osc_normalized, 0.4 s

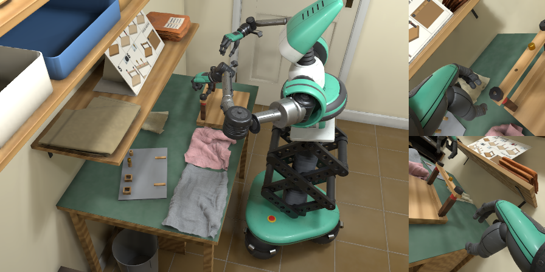R 478 -415 163, 31 40 -86, 52 69 51, 52, tips 15 13 124, 24 81 125, 6 81 125, -10 40 66, -22 39 60. L 504 36 219, 17 -7 -98, -90 40 -18, 41, tips 15 -19 124, 24 -75 126, 6 -75 125, -10 -40 66, -21 -39 59. Base. Camera 133 1469 1286, 18 -72 -67, -97 -25 0

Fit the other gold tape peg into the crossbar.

[0.000, 0.000, 0.000, 0.000, 0.000, 0.000, -0.09, 0.000, 0.000, 0.000, 0.000, 0.000, 0.000, 0.000, 0.000, 0.000, 0.000, 0.000, 0.000, 0.000, 0.000, 0.000, 0.039, 0.337, -0.111, -0.001, 0.011, 0.053, 0.13, 0.000, 0.000, 0.000, 0.000, 0.000, 0.000, 0.000, 0.000, 0.000, 0.000, 0.000, 0.000, 0.000, 0.000, 0.000, 0.000, 0.000, 0.000]
